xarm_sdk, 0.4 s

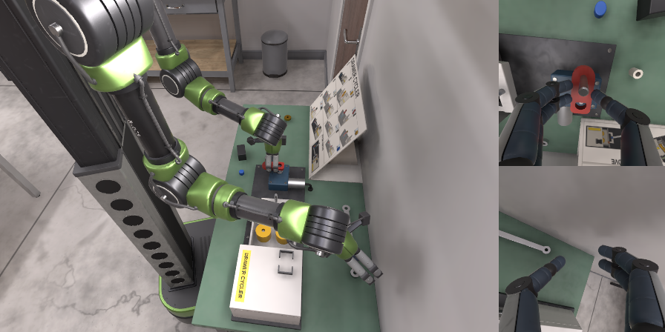R 482 -456 195, 54 -32 -78, 12 -88 45, 48, tips 0 -33 145, 12 32 147, -12 32 147. L 372 -11 85, -2 -3 -100, 32 95 -3, 26, tips 0 22 144, 12 -21 146, -12 -21 146. Base. Camera 224 -687 901, 6 64 -76, 98 -18 -8
right.set_servo_cartesian([482.1, -455.6, 195.2, 149.9, -26.2, 22.1])
right.set_gripper_position(326)
right.move_thumb(0.0, -33.1, 145.1)
right.move_index(11.5, 32.3, 146.5)
right.move_middle(-11.5, 32.3, 146.6)
left.set_servo_cartesian([371.7, -10.9, 85.3, -178.3, -0.4, 161.3])
left.set_gripper_position(175)
left.move_thumb(0.0, 21.9, 144.3)
left.move_index(11.5, -21.2, 146.2)
left.move_middle(-11.5, -21.1, 146.1)
base.move(0.0, 0.0, 0.0)

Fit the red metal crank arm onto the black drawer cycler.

right.set_servo_cartesian([482.0, -455.5, 195.3, 149.9, -26.1, 22.1])
right.set_gripper_position(327)
right.move_thumb(0.0, -33.4, 145.1)
right.move_index(11.5, 32.5, 146.5)
right.move_middle(-11.5, 32.1, 146.6)
left.set_servo_cartesian([371.8, -10.9, 74.7, -178.3, -0.4, 161.3])
left.set_gripper_position(76)
left.move_thumb(0.0, 0.8, 136.3)
left.move_index(11.5, -2.8, 139.7)
left.move_middle(-11.5, -2.7, 139.5)
base.move(-0.1, 0.1, 0.0)
